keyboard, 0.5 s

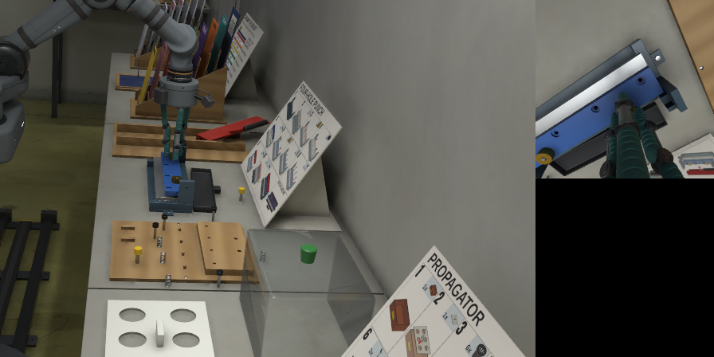R -172 678 1918, 0 100 0, -33 0 95, 22. Base. Camera 742, 4 35 93, 99 -12 0

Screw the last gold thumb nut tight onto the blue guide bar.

> f1 s1 q56 z10
